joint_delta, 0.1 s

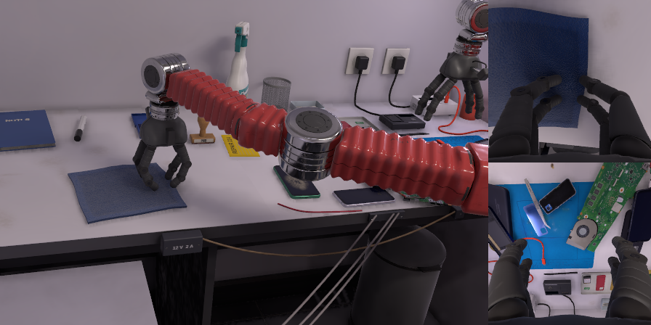R joints 111 4 -66 81 91 -115 -11, 532 47 906, 0 0 -100, 0 100 0, 126, tips 18 -74 147, 18 74 147, -18 74 147, -18 -74 147. L joints 107 66 -77 35 -101 98 -114, 519 753 777, 1 0 -100, 15 -99 0, 26, tips 18 22 147, 18 -20 146, -18 -20 146, -18 20 146. Torso joints 200. Camera -517 962 1358, 84 -32 -45, -31 -95 10

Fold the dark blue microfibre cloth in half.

R501499500498500500499500 L495499500499503498498505t500505501i500499501m500499501r500506502
